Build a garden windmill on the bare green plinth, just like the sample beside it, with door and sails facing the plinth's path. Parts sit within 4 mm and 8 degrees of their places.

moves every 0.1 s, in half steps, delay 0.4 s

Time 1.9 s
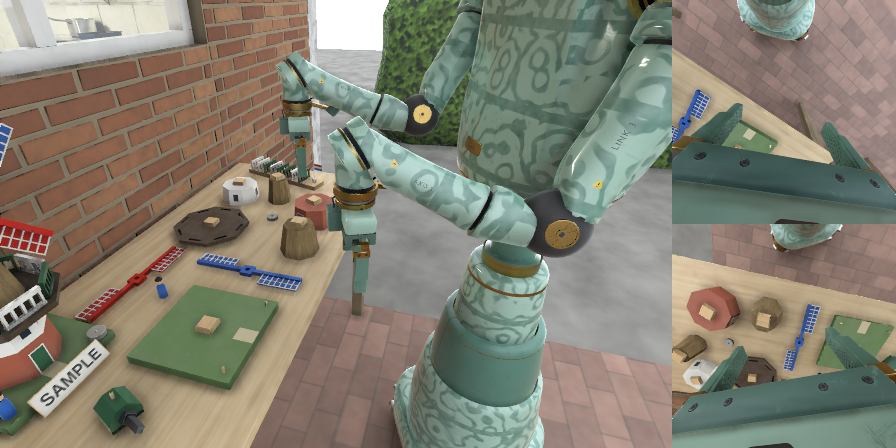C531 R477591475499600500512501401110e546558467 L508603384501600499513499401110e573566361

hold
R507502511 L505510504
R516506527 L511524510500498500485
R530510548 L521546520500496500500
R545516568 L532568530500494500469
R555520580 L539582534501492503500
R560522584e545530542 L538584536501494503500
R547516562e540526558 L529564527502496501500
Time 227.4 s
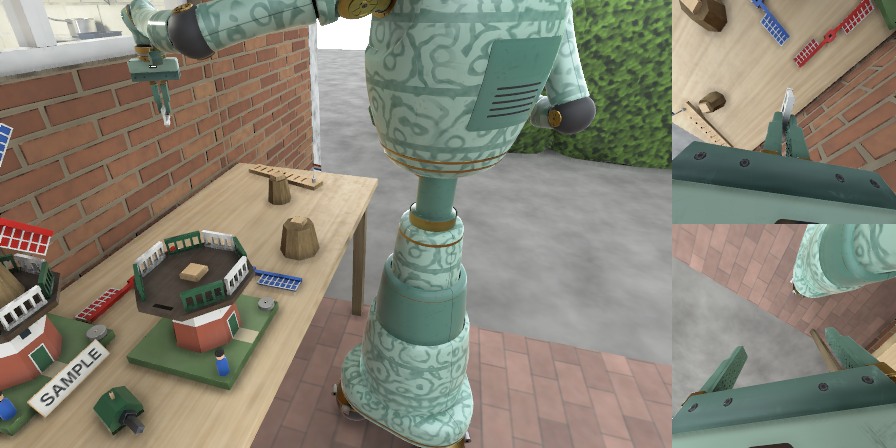C531 R619613544501600500413501451110e637559473 L386566499499600500404499471007e433514452

L499500502498500499500 B474502565
B476502559
B480502553
B483501545
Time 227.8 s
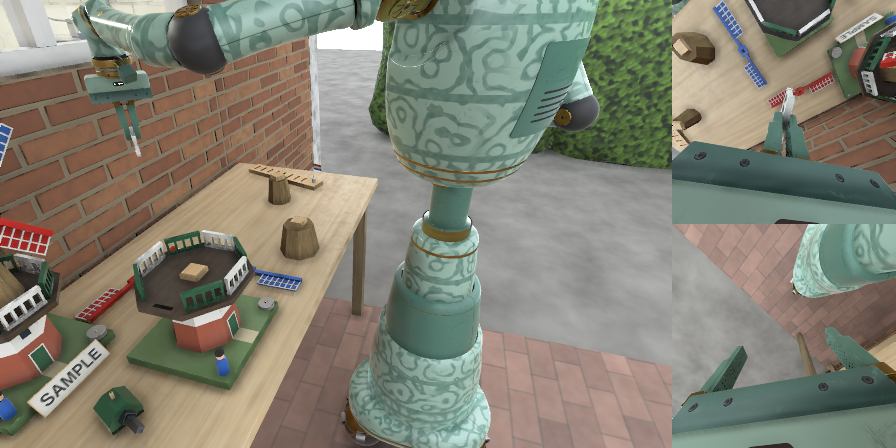C531 R609613543501600500426501432110e642559478 L391566445499600500414499449007e449514409

B486501536
B489501527
B493501518
B496501509
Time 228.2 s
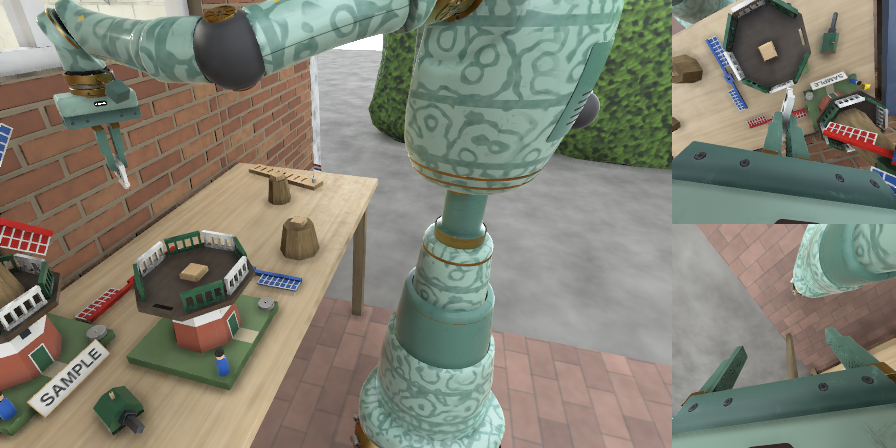C531 R601613540501600500439501421110e645559482 L403566407499600500424499435007e467514380

hold
hold
hold
hold
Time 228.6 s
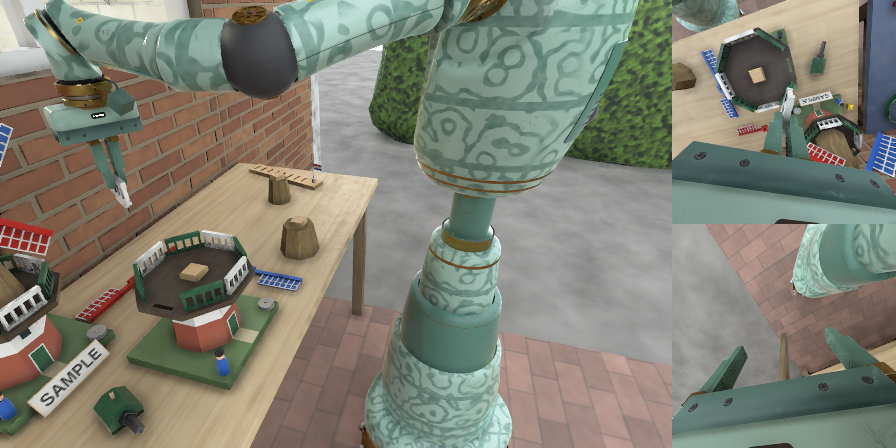C531 R597613539501600500445501416110e646559485 L411566391499600499429499430007e478514368

hold
L504514493500496500500
L509532486500490500500
L514554477500482500500
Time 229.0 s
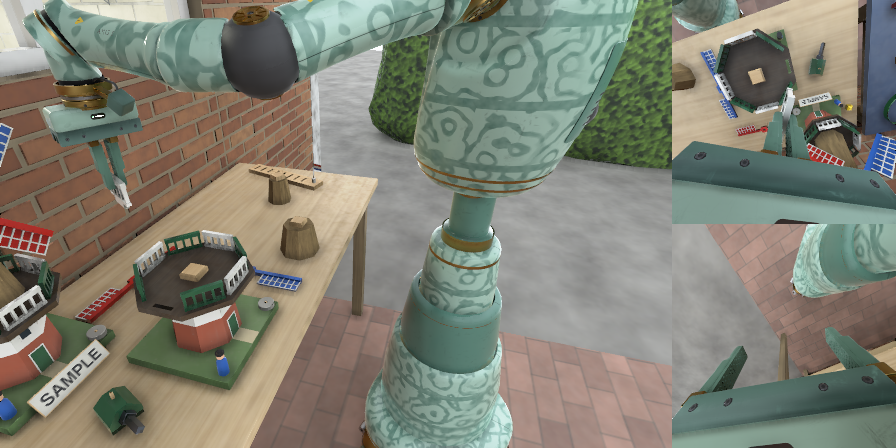C531 R597613539501600500445500416110e646559485 L411566391500600499429499430007e479514367

L518572472502476501500
L519582468502472501500
L519586468500472500500
L518590472500472500500
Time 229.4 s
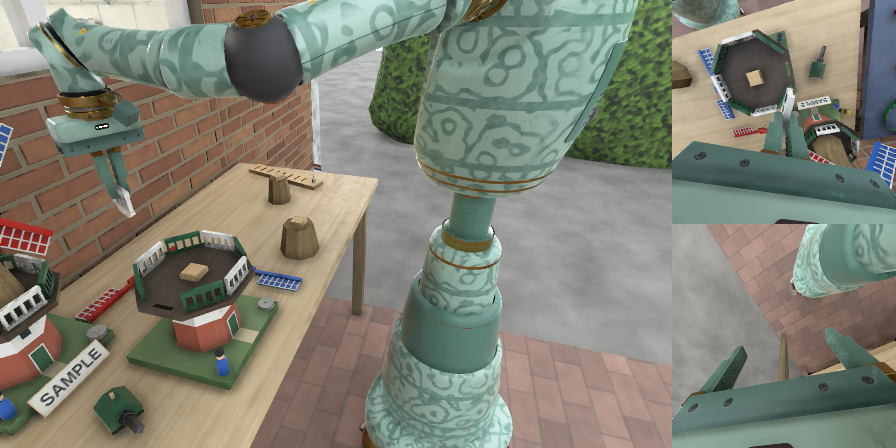C531 R597613539501600500445500416110e646559485 L412571389500600499433499426007e480515366

L516592478500472500500
L512588483500472500500
L507582485500474500500
L505566491499480502500
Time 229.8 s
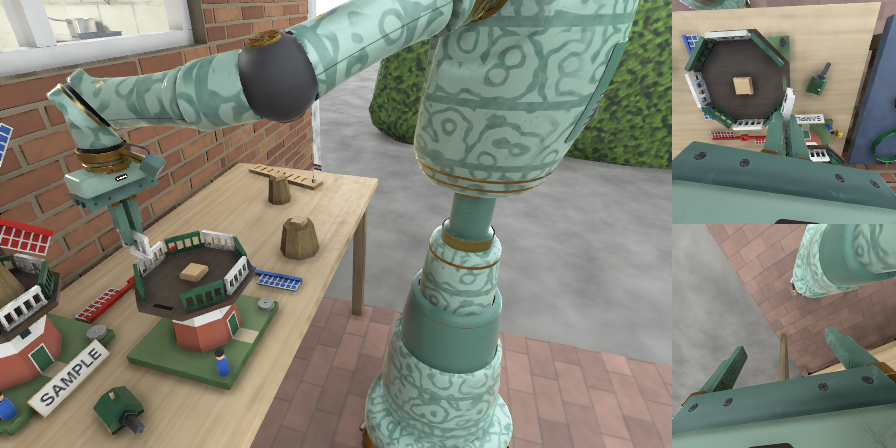C531 R597613539501600500445500416110e646559485 L416589382500600500449500414007e483519363

L503544497499486502500
L500520500
hold
hold
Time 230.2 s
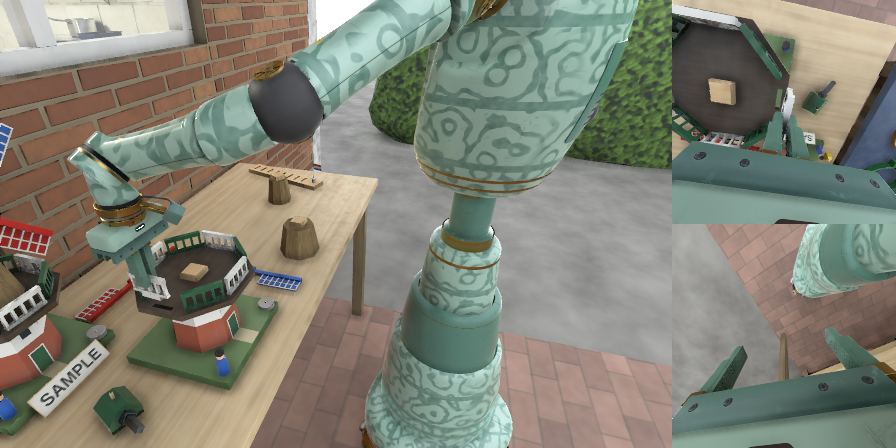C531 R597613539501600500445500416110e646559485 L418608379501600500467500405007e485527367

hold
hold
hold
hold
hold
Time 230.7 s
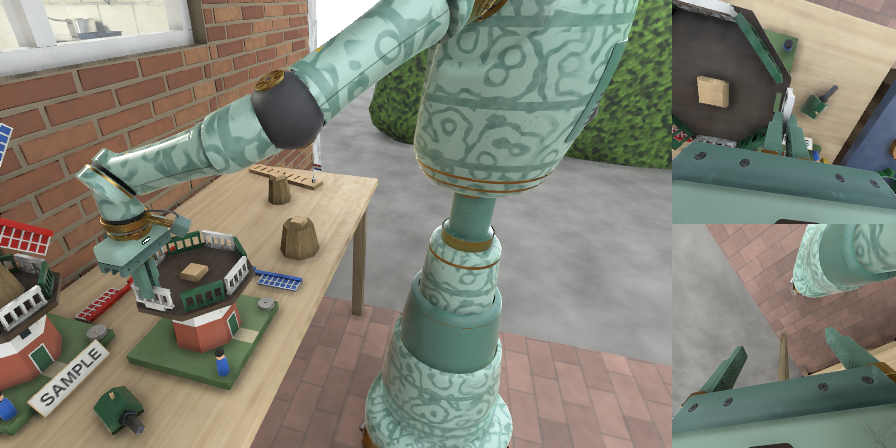C531 R597613539501600500445500416110e646559485 L418612378500600500471500404007e485530369

hold
L501500498
hold
L502500501500498500500
L502498501
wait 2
L501500504
L501502509
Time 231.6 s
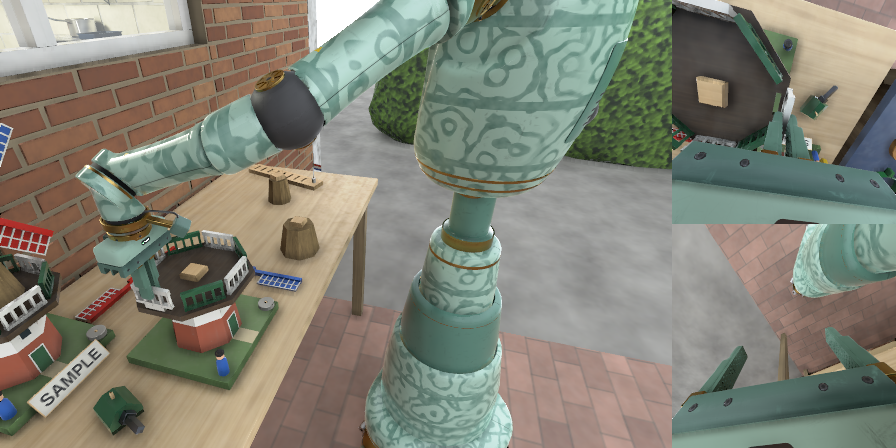C531 R597613539501600500445500416110e646559485 L419613378500600500472500404007e485530369

L503502509
L503502509
L503502509
L503502509
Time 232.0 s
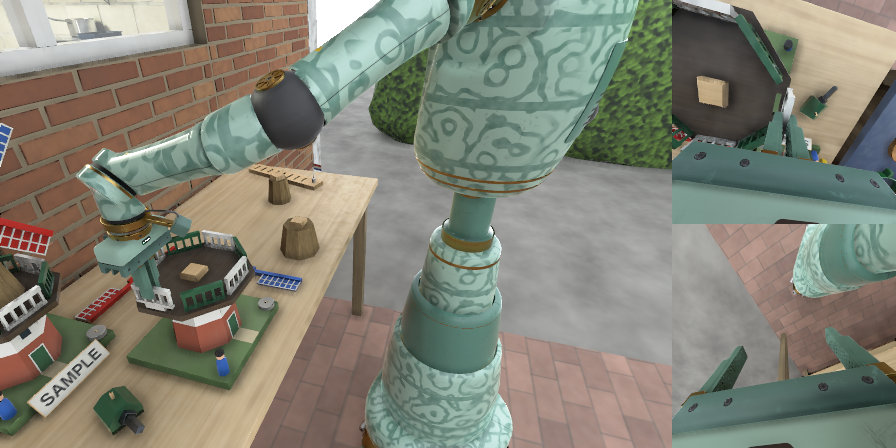C531 R597613539501600500445500416110e646559485 L419612379500600500472500404007e485530369

L502506507
L501508503
L502508501
L502510501
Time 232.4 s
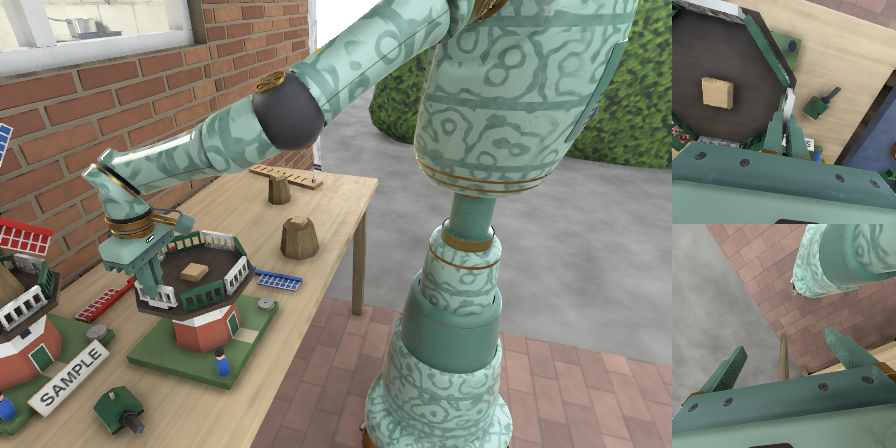C531 R597613539501600500445500416110e646559485 L419613381500600500472500404007e485530369

L500510500
L499510502
L500510500
L500508500
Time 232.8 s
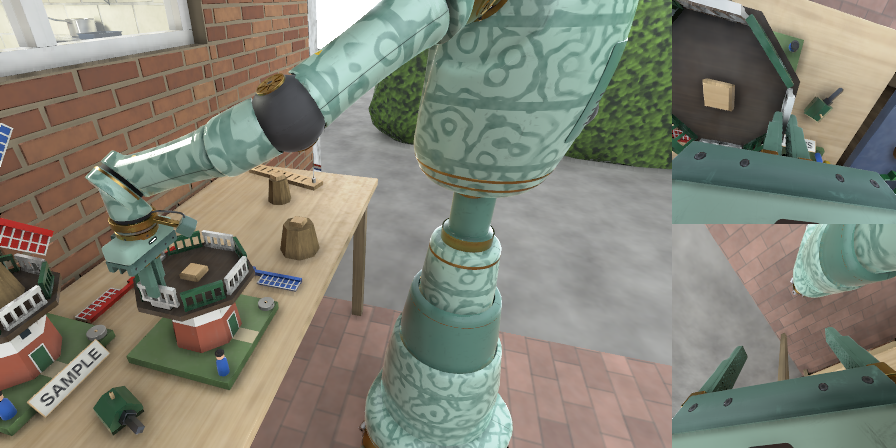C531 R597613539501600500445500416110e646559485 L419615381500600500472500404007e485531370

L500504500
hold
hold
L500500500
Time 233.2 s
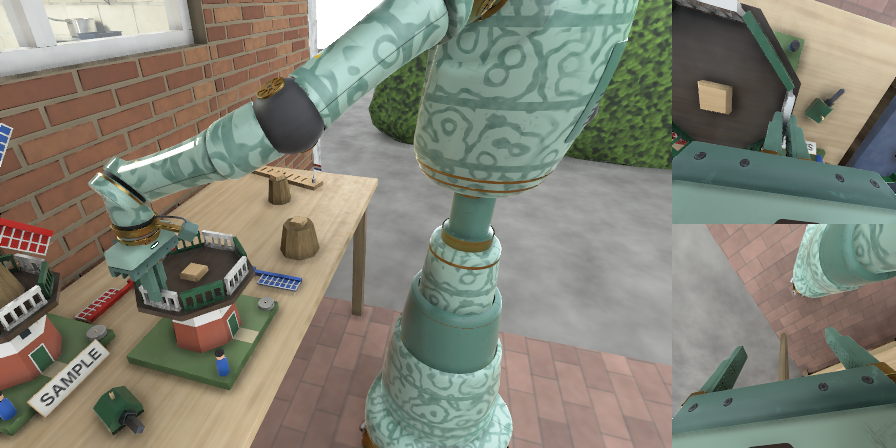C531 R597613539501600500445500416110e646559485 L420617382500600500472500404007e485532372

hold
hold
hold
L500500500
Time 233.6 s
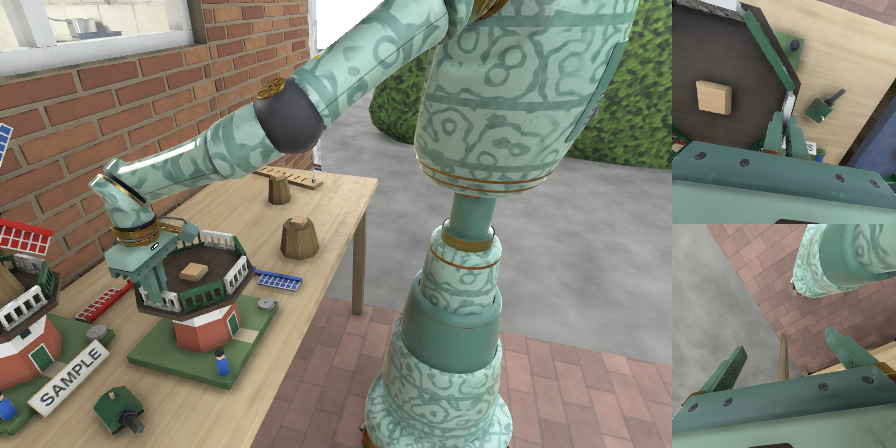C531 R597613539501600500445500416110e646559485 L419617381500600500472500404007e485532372

hold
hold
hold
L500500500500500500519
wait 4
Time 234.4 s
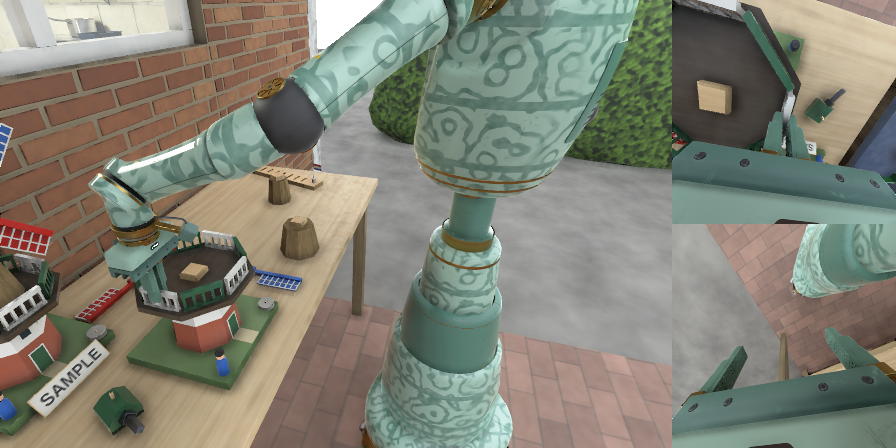C531 R597613539501600500445500416110e646559485 L419617381500600500472500404007e485532372

hold
L500486500
L503470503
L509458516
L520456534
L534464562500502500500
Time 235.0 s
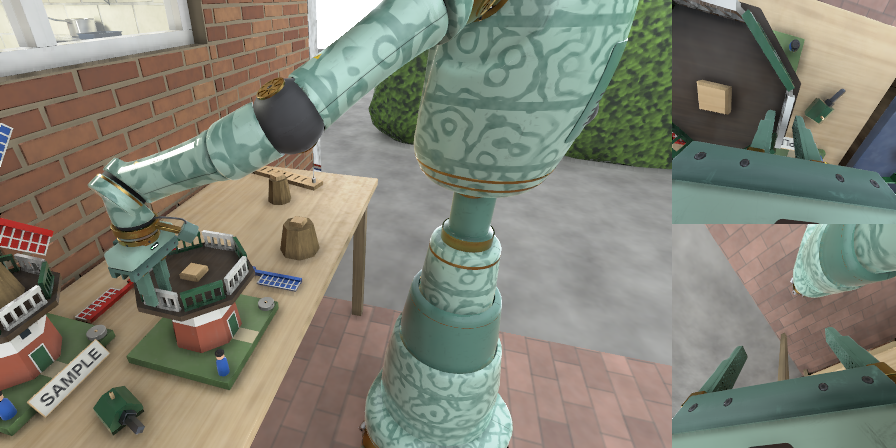C531 R597613539501600500445500416110e646559485 L419617382500600500472500404026e485532372

L545478587
L548490596501502498500
L551496599501504498506
L550500601501504498500
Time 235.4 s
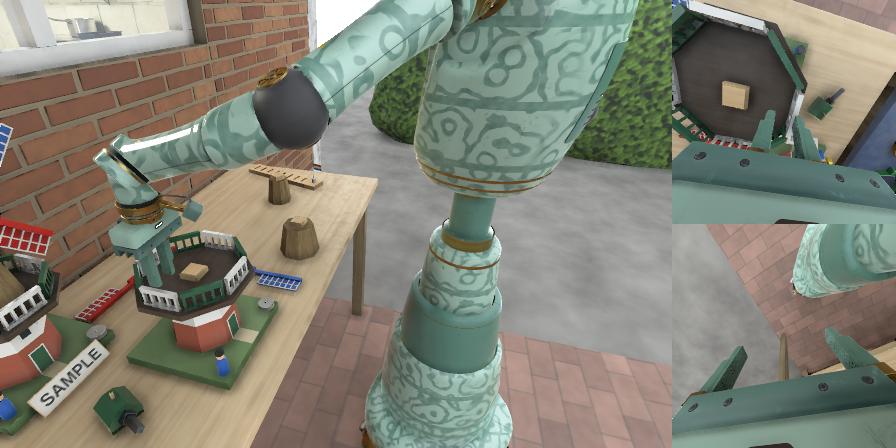C531 R597613539501600500445501416110e646559485 L422608387499600499472499404026e486529366

L549502599501502498507
L549504599501502498500
L548506596501504498507
L549508599
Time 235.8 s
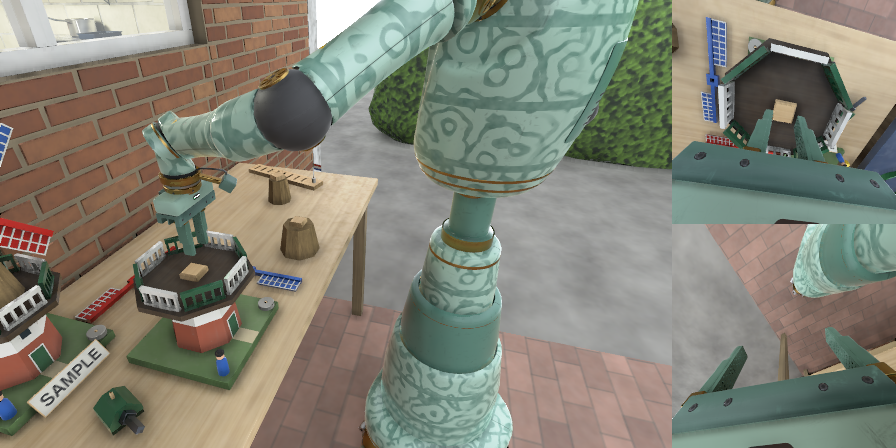C531 R597613539501600500445501416110e646559485 L433606408499600499470499405032e487529365

L550510597500502500506
L550510597500502500500
L548512594500504500507
L548512596
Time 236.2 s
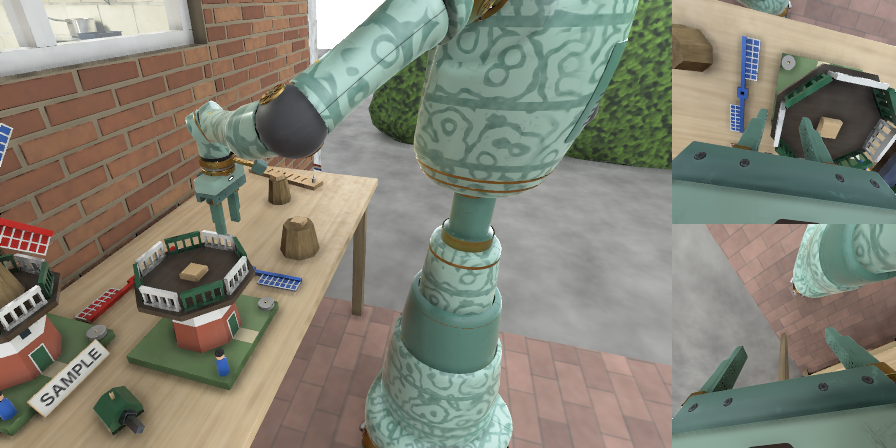C531 R597613539501600500445501416110e646559485 L443608429500600500468500405046e486534372

L548516596502502501507
L548520596502502501500
L548524594500504500507
L547528592
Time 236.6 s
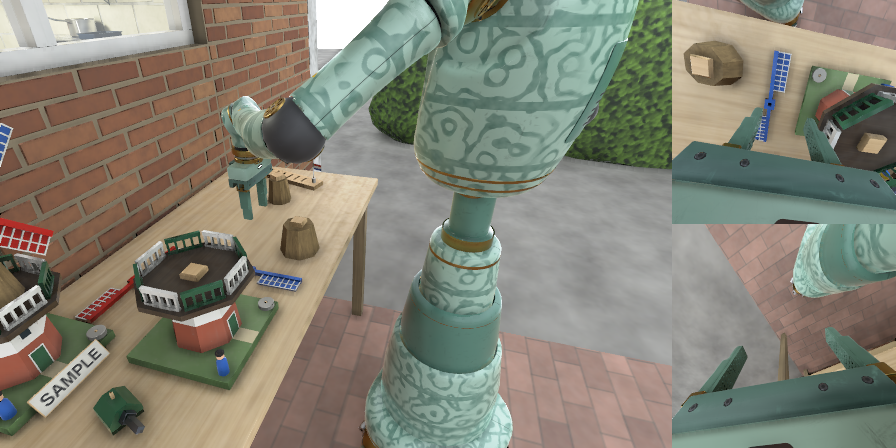C531 R597613539501600500445501416110e646559485 L454610450500600499466499406059e485541385

L546536589500502500500
L542550582502502501500
L535558571502502501500
L523556546502502501500
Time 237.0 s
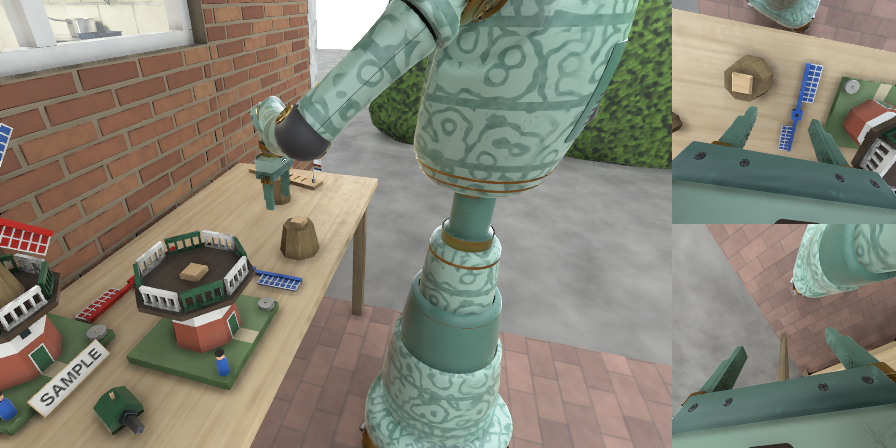C531 R597613539501600500445501416110e646559485 L464615471500600499464499407073e486547402

L509546522502502501500
L503526505
L500508500
hold
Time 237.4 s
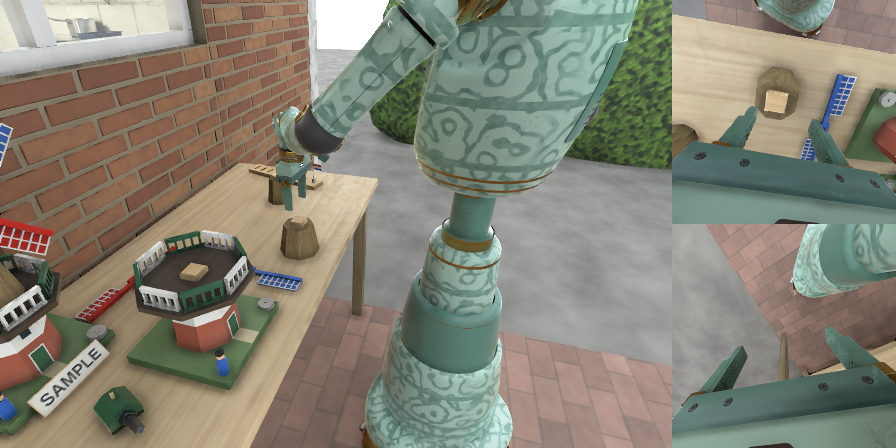C531 R597613539501600500445501416110e646559485 L473626488500600499463500407073e492551420

hold
hold
hold
hold
L497512501500498500500
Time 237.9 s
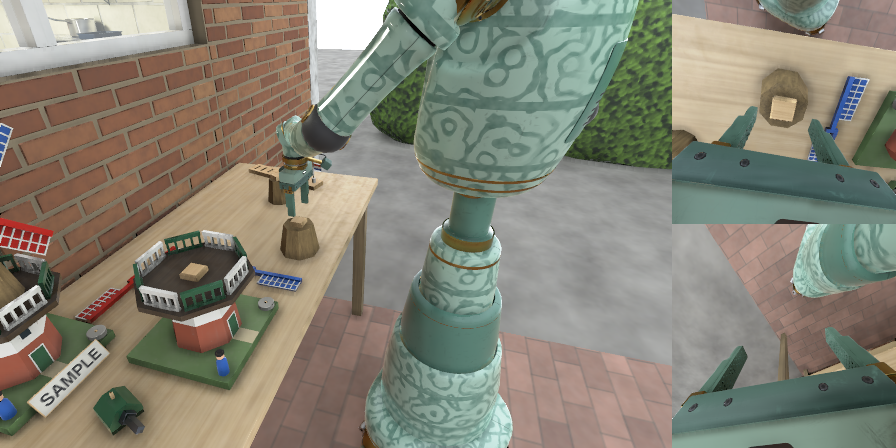C531 R597613539501600500445500416110e646559485 L473631489500600500462500407073e495552425

L495526503498496499500
L494540504498494499500
L496546505500492500500
L499540502
L501530498500498500500
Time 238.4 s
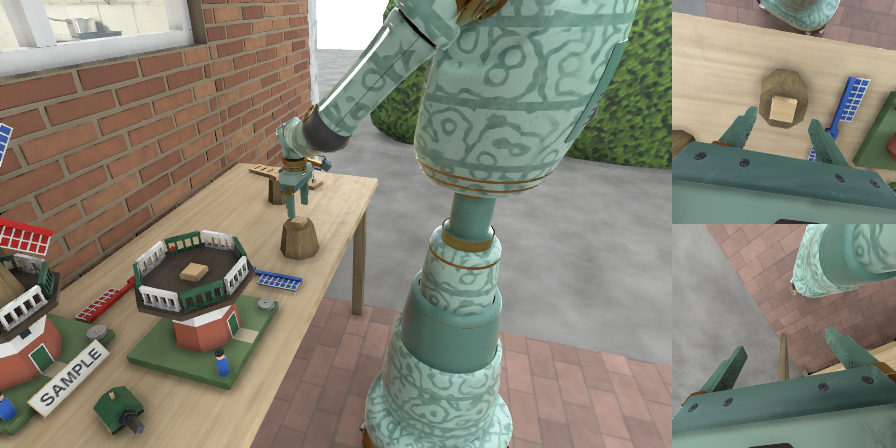C531 R597613539501600500445500416110e646559485 L473633490500600500463500407073e496552426

L501516498
hold
hold
L500498500500500500460
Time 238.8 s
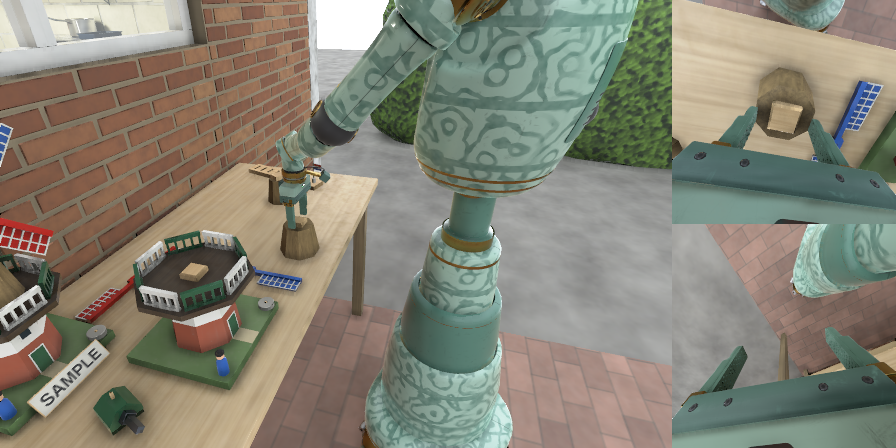C531 R597613539501600500445500416110e646559485 L472642490501600499467499406073e499552434

L500500500500500500460
L500500500500500500460
L500500500500500500460
hold
hold
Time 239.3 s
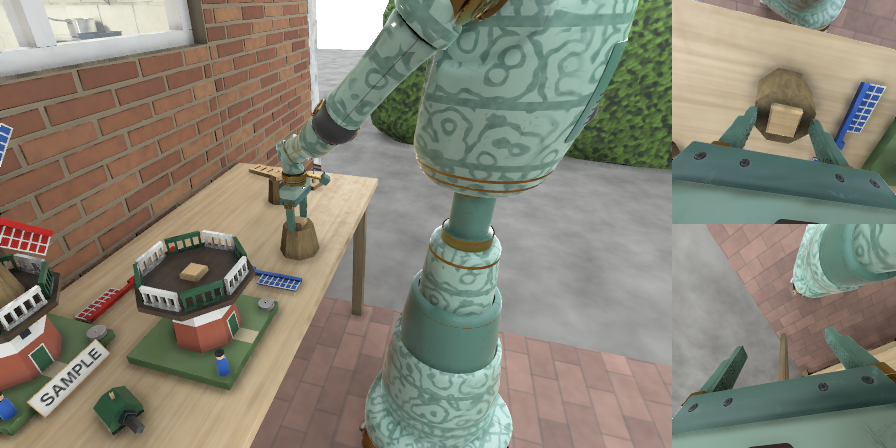C531 R597613539501600500445500416110e646559485 L472644490501600499467499406067e500551435

L500478500500496500500
L499454497500490500500
L495426490500480500500
L492404480500470500500
L483396469500464500500e464490433
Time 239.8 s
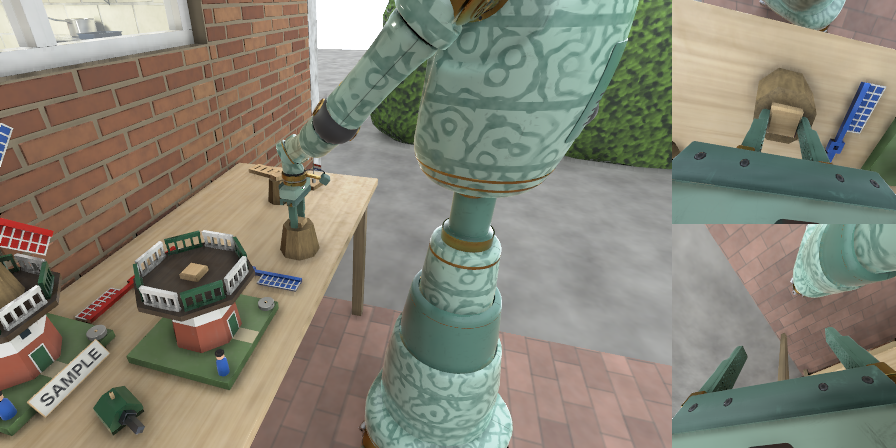C531 R597613539501600500445500416110e646559485 L472644490501600499467499406040e500551436

L476398458500462500500
L471408448501464498500
L467414440501464498500
L464418433500464500500
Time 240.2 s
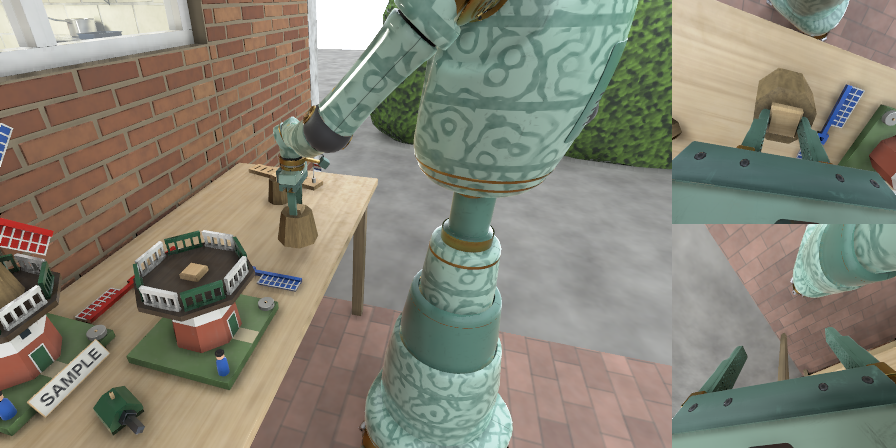C531 R597613539501600500445500416110e646559485 L471629488500600499481499402040e495552424

L459422427499462502500
L458430423500462500500
L457434420500462500500
L454438417500462500500
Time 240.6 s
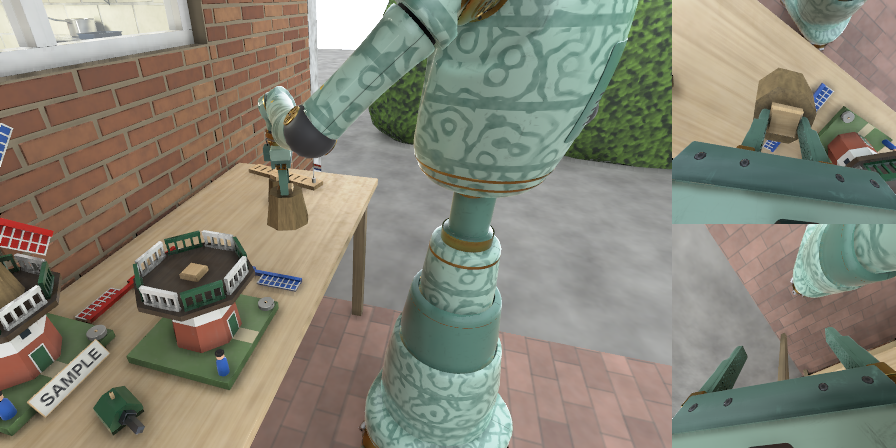C531 R597613539501600500445500416110e646559485 L465609477501600500508500400040e488549410

L452442416500464500500
L453446414500464500500
L452448410500462500500
L452454410500464500500
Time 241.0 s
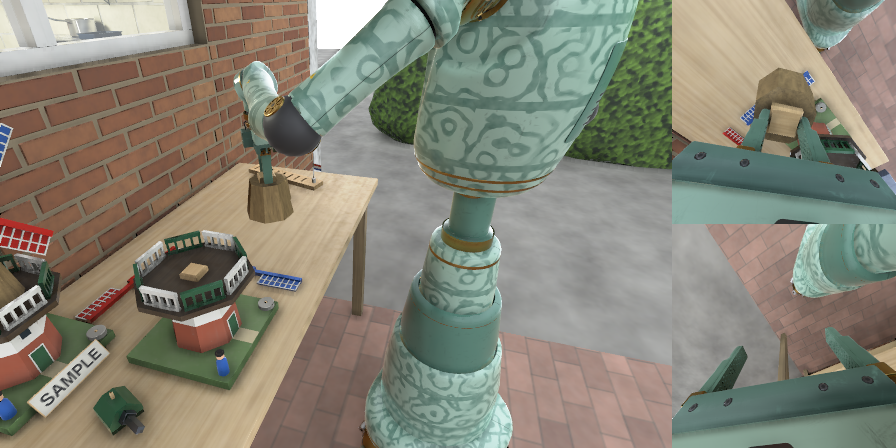C531 R597613539501600500445500416110e646559485 L457594461500600500536500407040e483541394

L450458409500464500500
L449466407500462500500e509466448
L448478404500462500500
L449500407497464501500
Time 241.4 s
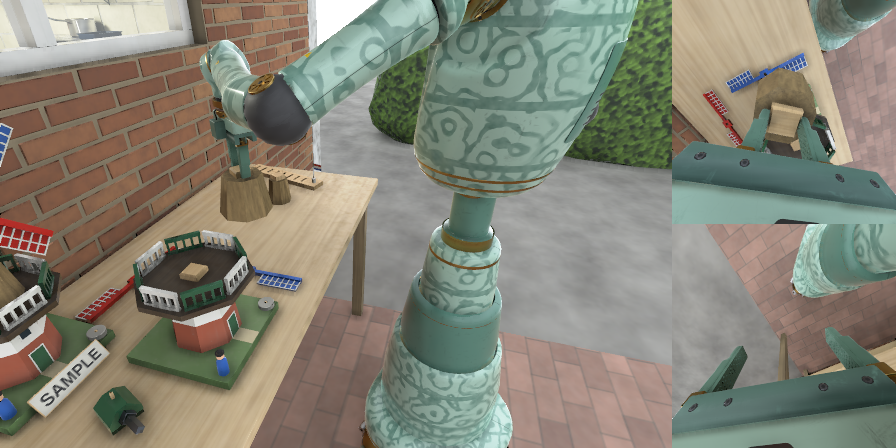C531 R597613539501600500445500416110e646559485 L446583442500600500560500420040e480531379

L453522413497464501500
L464554431500464500500
L475576454500466500500
L487572475499472502500
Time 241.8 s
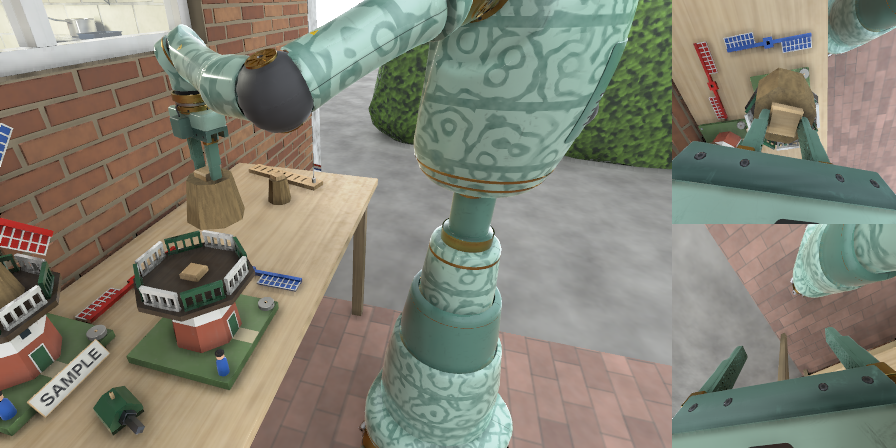C531 R597613539501600500445500416110e646559485 L435576422501600501580500440040e482523367

L496552492499482502500
L500526500500492500500
hold
hold
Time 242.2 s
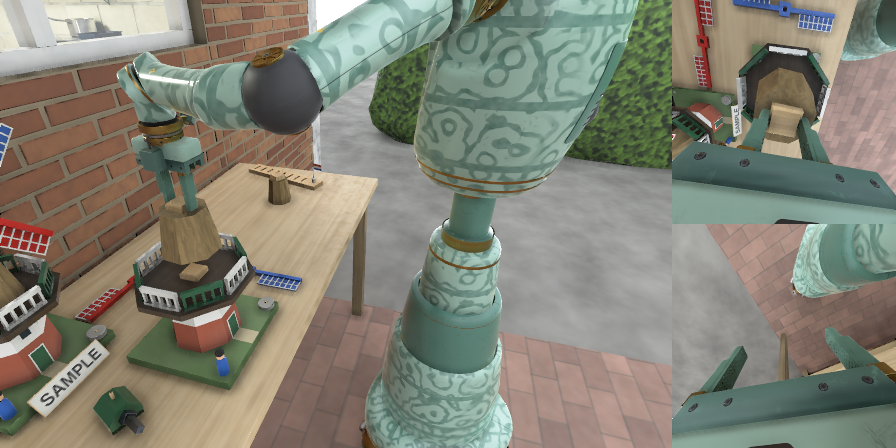C531 R597613539501600500445500416110e646559485 L427587407501600501593500464040e485524364

L502498501
hold
hold
hold
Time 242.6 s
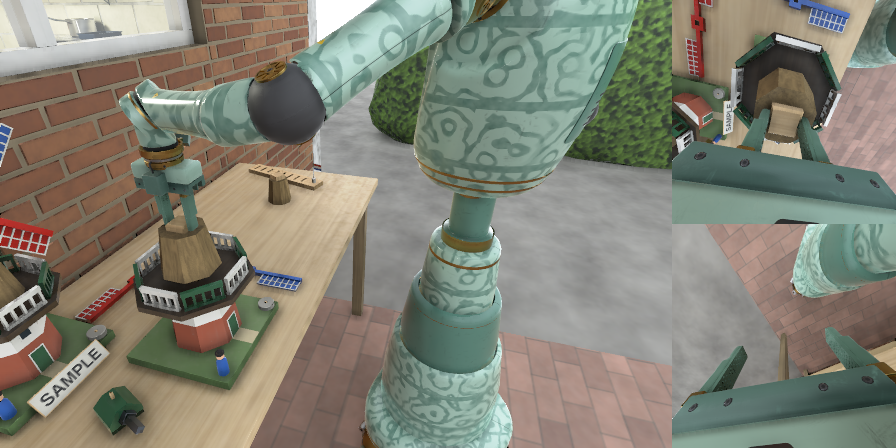C531 R597613539501600500445500416110e646559485 L426594405500600500596500472040e485527366

hold
hold
L501498503
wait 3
L500498500
L500502500498498499500
L500504500
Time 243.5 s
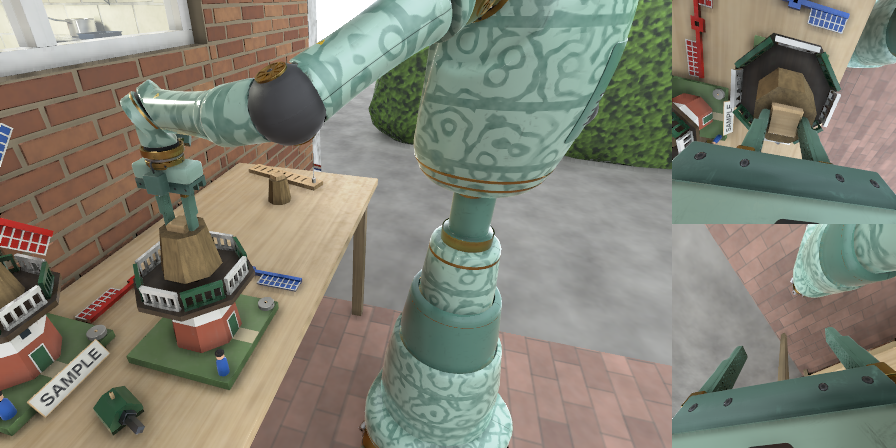C531 R597613539501600500445500416110e646559485 L426594406500600500596500471040e485527366

L502506501
L503508499
L503508499
L500508500
L500508500
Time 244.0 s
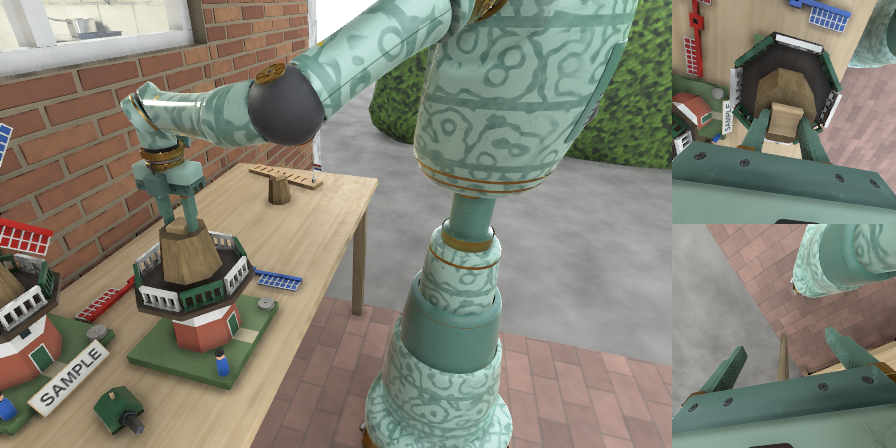C531 R597613539501600500445500416110e646559485 L426595406500600500596500472040e485528366

L500508500
L500508500
L500508500
L500508500
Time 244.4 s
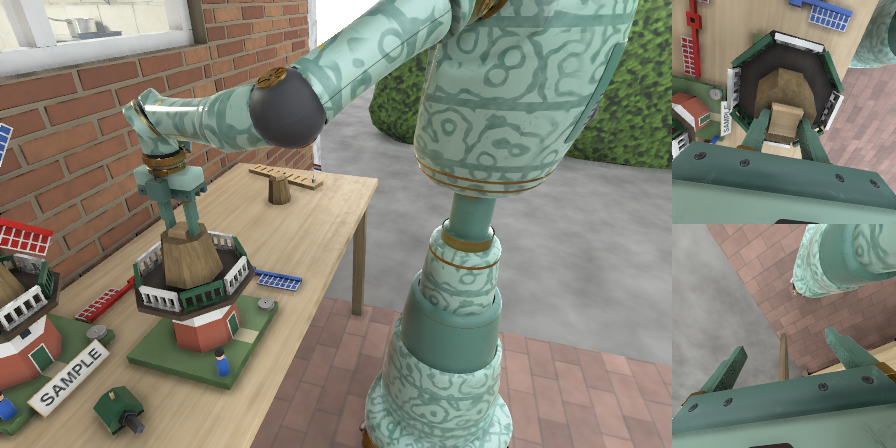C531 R597613539501600500445500416110e646559485 L426598406501600500596499472040e485529367

L501508503
L501508503
L500510500
L500498500
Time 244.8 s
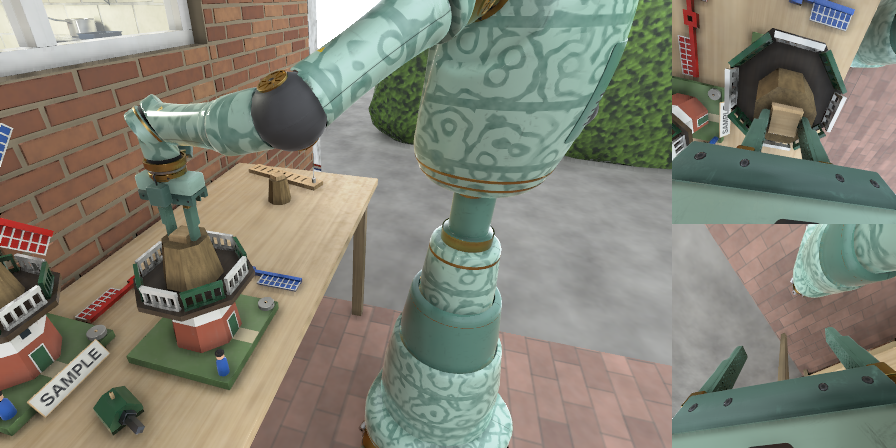C531 R597613539501600500445500416110e646559485 L426600405501600500596499472040e485530368

hold
hold
hold
hold
